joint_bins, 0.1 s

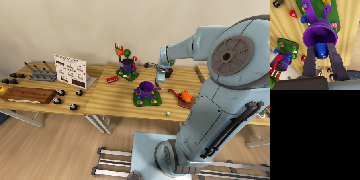R joints -5 10 6 116 -10 53 85, 472 86 269, 14 9 -99, -99 2 -14, 22. Torso joints 512. Base. Camera 16 192 694, 63 6 -78, 10 -100 0

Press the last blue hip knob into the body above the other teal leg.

128 128 126 134 135 118 141 43 128 128 128 128
